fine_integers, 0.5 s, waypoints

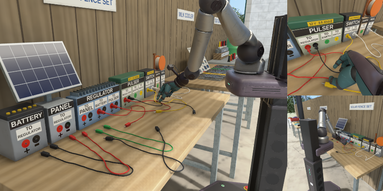R 492 -14 72, 52 22 -82, 40 -92 1, 14, tips 15 27 124, 16 68 125, 7 43 74, -10 40 66, -21 39 60. Base. Camera 356 1156 425, 18 -94 -27, -98 -19 0
49169,-1394,7172,-28303,-5987,-8851,1375,1465,2664,12395,1551,6765,12532,666,4314,7375,-996,4004,6599,-2107,3890,5986,0,0,0

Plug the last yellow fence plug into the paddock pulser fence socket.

45213,-769,6229,-27965,-6622,-8894,1364,1482,2678,12394,1532,6785,12471,663,4322,7394,-1002,4011,6560,-2154,3879,5907,41,-4,-4
